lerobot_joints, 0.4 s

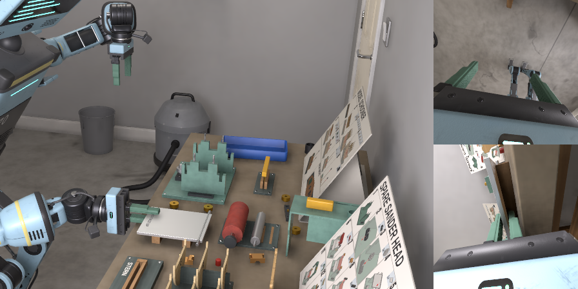R joints 48 36 -30 107 -37 -36 163, 650 -283 25, 100 -1 1, 1 0 -100, 14. L joints 140 63 -77 125 -66 108 -113, 386 281 211, 0 0 -100, 0 -100 0, 110. Torso joints 320. Base. Camera 982 -1524 752, -13 92 -38, 99 16 4
{"right_j1.pos": 48.4, "right_j2.pos": 36.4, "right_j3.pos": -29.8, "right_j4.pos": 106.6, "right_j5.pos": -37.0, "right_j6.pos": -35.7, "right_j7.pos": 163.4, "right_grip.pos": 13, "left_j1.pos": 140.4, "left_j2.pos": 62.9, "left_j3.pos": -77.3, "left_j4.pos": 124.8, "left_j5.pos": -66.4, "left_j6.pos": 107.9, "left_j7.pos": -113.4, "left_grip.pos": 100, "t1.pos": 320.2, "forward.pos": 0.0, "left.pos": 0.0, "turn_left.pos": 0.0}

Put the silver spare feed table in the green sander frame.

{"right_j1.pos": 48.4, "right_j2.pos": 36.4, "right_j3.pos": -29.8, "right_j4.pos": 106.5, "right_j5.pos": -37.0, "right_j6.pos": -35.7, "right_j7.pos": 163.4, "right_grip.pos": 0, "left_j1.pos": 140.4, "left_j2.pos": 62.9, "left_j3.pos": -77.3, "left_j4.pos": 124.8, "left_j5.pos": -66.4, "left_j6.pos": 107.9, "left_j7.pos": -113.4, "left_grip.pos": 100, "t1.pos": 320.1, "forward.pos": 0.2, "left.pos": -0.3, "turn_left.pos": 0.0}
